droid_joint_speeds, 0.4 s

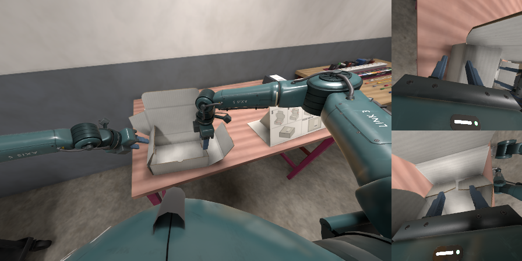R joints 92 26 -107 91 -89 74 152, 479 -99 84, 1 0 -100, -100 -5 -1, 58. L joints 93 57 -116 114 -117 32 80, 489 170 97, 46 -41 -79, 4 -87 48, 44. Torso joints 399. Base. Head -8 45. Camera 108 -11 530, 70 -10 -71, -14 -99 0

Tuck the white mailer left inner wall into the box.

[0.00, 0.01, 0.00, 0.00, 0.00, -0.01, -0.01, 0.47, -0.16, -0.28, 0.15, -0.03, -0.31, 0.18, 0.38, 0.63, 0.000, 0.000, 0.000, 0.000, 0.00, 0.00]
